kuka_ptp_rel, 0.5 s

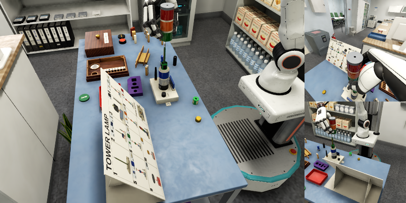R joints 28 15 76 17 93 -62, 634 -86 333, -11 49 -87, 98 20 -1, 43, tips 21 33 176, 34 97 178, 9 98 178, -15 61 80, -31 60 72. Torso joints 355. Base. Camera 862 633 710, -16 -68 -71, -97 24 -2

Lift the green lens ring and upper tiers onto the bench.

PTP_REL {A1 -8.76, A2 1.49, A3 6.77, A4 3.70, A5 -4.30, A6 -6.36}
GRIP(28.4)
